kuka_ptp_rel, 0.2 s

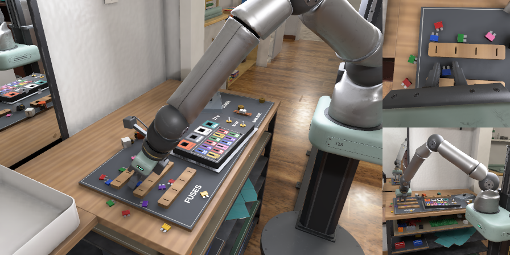R joints 31 53 -13 91 -36 18 -102, 487 -478 25, 7 -49 -87, -99 -13 0, 25. Torso joints 481. Base. Camera 948 -71 521, -77 -41 -49, -47 88 0

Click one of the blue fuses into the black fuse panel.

PTP_REL {A1 -0.05, A2 0.24, A3 -0.05, A4 -0.12, A5 -0.01, A6 -0.08, A7 0.10}
